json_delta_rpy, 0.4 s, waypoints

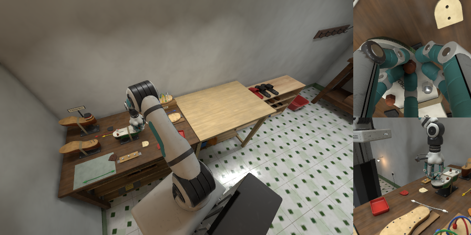R 674 -80 129, -1 0 -100, 16 99 0, 21, tips 0 -19 146, 19 -6 146, 14 14 147, -11 12 146, -18 -5 146. Base. Camera 1 133 978, 49 -45 -75, -68 -74 0

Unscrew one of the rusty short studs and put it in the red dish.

{"arm": {"position": {"x": 0.2, "y": 1.1, "z": -3.0}, "rotation": {"roll": -0.3, "pitch": -0.1, "yaw": -48.9}, "grip": 0.00, "thumb": {"thumb_x": 0.0, "thumb_y": 9.1, "thumb_z": -4.1}, "index": {"index_x": -11.1, "index_y": 4.1, "index_z": -5.9}, "middle": {"middle_x": -11.7, "middle_y": -9.7, "middle_z": -7.2}, "ring": {"ring_x": 8.2, "ring_y": -8.8, "ring_z": -5.9}, "little": {"little_x": 12.4, "little_y": 3.1, "little_z": -5.9}}, "base": {"forward": 0.4, "left": 0.1, "turn_left": 0.0}}
